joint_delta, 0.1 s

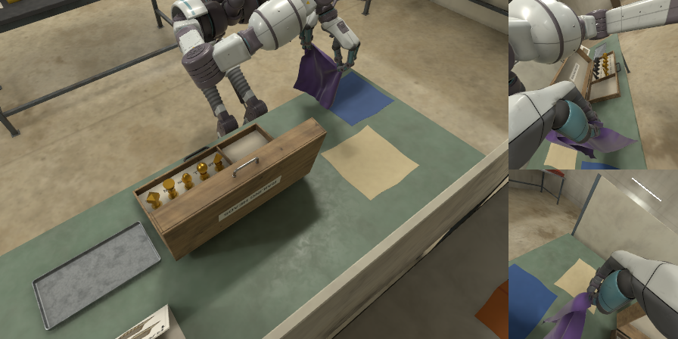R joints 140 23 -75 101 71 -96 69, 740 77 303, 1 0 -100, 99 11 1, 0, tips 20 54 150, 30 68 154, 6 64 152. L joints 135 52 -62 125 104 -79 13, 559 74 300, 5 2 -100, -44 90 0, 0, tips 21 -47 154, 31 -64 155, 6 -59 154. Torso joints 277. Base. Camera 1421 -769 1056, -51 33 -79, 58 81 -4

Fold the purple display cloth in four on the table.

R493481489494485510514500t504516493i499485494m499497498 L482526502508498502480500t503471488i498521491m500506497 T498 B500500500
